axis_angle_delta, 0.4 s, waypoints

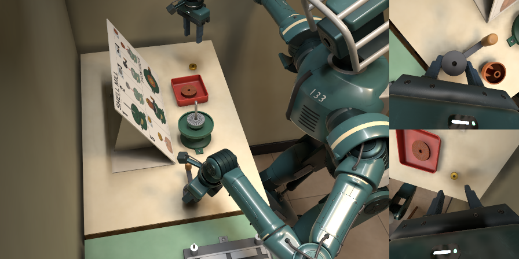R 361 -447 970, 1 0 -100, 57 -82 0, 49. L 458 128 859, 28 -30 -91, -73 -68 0, 54. Base. Camera 581 836 1894, -12 -67 -73, -99 17 0

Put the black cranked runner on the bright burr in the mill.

right position: 0.0 0.0 0.0
left position: -1.3 -3.2 8.5; rotation: 0.69 -0.63 0.37 0.1; gripper: 4.1
base: 0.0 0.0 0.0
